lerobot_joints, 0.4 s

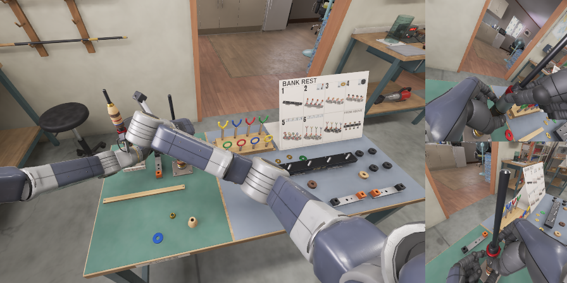R joints -8 62 -55 69 1 -107 125, 614 3 186, 47 19 -86, 37 -93 -1, 14, tips 13 27 124, 15 66 126, 7 44 64, -9 41 58, -21 40 52. L joints 28 83 -129 63 51 28 117, 619 10 128, -9 -92 -38, -100 10 0, 14, tips 15 -26 125, 15 -65 126, 6 -45 63, -10 -43 56, -22 -42 50. Torso joints 585. Base. Head -12 45. Camera 114 -16 647, 69 -15 -71, -21 -98 0
{"right_j1.pos": -7.8, "right_j2.pos": 62.3, "right_j3.pos": -55.3, "right_j4.pos": 69.3, "right_j5.pos": 1.3, "right_j6.pos": -106.5, "right_j7.pos": 125.4, "right_grip.pos": 14, "right_thumb_x.pos": 13.5, "right_thumb_y.pos": 26.5, "right_thumb_z.pos": 124.3, "right_index_x.pos": 15.3, "right_index_y.pos": 66.5, "right_index_z.pos": 125.7, "right_middle_x.pos": 6.7, "right_middle_y.pos": 44.0, "right_middle_z.pos": 64.5, "right_ring_x.pos": -9.4, "right_ring_y.pos": 40.6, "right_ring_z.pos": 57.6, "right_little_x.pos": -21.0, "right_little_y.pos": 40.1, "right_little_z.pos": 52.1, "left_j1.pos": 27.9, "left_j2.pos": 83.3, "left_j3.pos": -128.8, "left_j4.pos": 63.4, "left_j5.pos": 51.1, "left_j6.pos": 28.4, "left_j7.pos": 116.9, "left_grip.pos": 15, "left_thumb_x.pos": 15.3, "left_thumb_y.pos": -25.6, "left_thumb_z.pos": 124.8, "left_index_x.pos": 15.2, "left_index_y.pos": -64.8, "left_index_z.pos": 125.7, "left_middle_x.pos": 6.4, "left_middle_y.pos": -44.9, "left_middle_z.pos": 62.5, "left_ring_x.pos": -10.3, "left_ring_y.pos": -42.8, "left_ring_z.pos": 55.6, "left_little_x.pos": -22.1, "left_little_y.pos": -41.7, "left_little_z.pos": 50.5, "t1.pos": 585.2, "forward.pos": 0.0, "left.pos": 0.0, "turn_left.pos": 0.0, "pan.pos": -11.9, "tilt.pos": 45.1}

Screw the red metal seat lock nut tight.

{"right_j1.pos": -11.7, "right_j2.pos": 64.1, "right_j3.pos": -53.7, "right_j4.pos": 63.8, "right_j5.pos": 0.3, "right_j6.pos": -109.8, "right_j7.pos": 129.5, "right_grip.pos": 0, "right_thumb_x.pos": 18.6, "right_thumb_y.pos": 43.6, "right_thumb_z.pos": 120.3, "right_index_x.pos": 17.1, "right_index_y.pos": 50.0, "right_index_z.pos": 120.9, "right_middle_x.pos": 6.7, "right_middle_y.pos": 45.0, "right_middle_z.pos": 62.8, "right_ring_x.pos": -10.4, "right_ring_y.pos": 41.5, "right_ring_z.pos": 56.7, "right_little_x.pos": -21.3, "right_little_y.pos": 41.8, "right_little_z.pos": 50.5, "left_j1.pos": 28.0, "left_j2.pos": 83.2, "left_j3.pos": -128.8, "left_j4.pos": 63.5, "left_j5.pos": 51.1, "left_j6.pos": 28.4, "left_j7.pos": 116.8, "left_grip.pos": 0, "left_thumb_x.pos": 16.6, "left_thumb_y.pos": -39.6, "left_thumb_z.pos": 121.5, "left_index_x.pos": 17.7, "left_index_y.pos": -48.0, "left_index_z.pos": 120.5, "left_middle_x.pos": 6.4, "left_middle_y.pos": -45.0, "left_middle_z.pos": 62.6, "left_ring_x.pos": -10.4, "left_ring_y.pos": -43.0, "left_ring_z.pos": 55.2, "left_little_x.pos": -21.6, "left_little_y.pos": -41.7, "left_little_z.pos": 50.5, "t1.pos": 585.1, "forward.pos": 0.1, "left.pos": 0.0, "turn_left.pos": 0.0, "pan.pos": -11.9, "tilt.pos": 45.1}
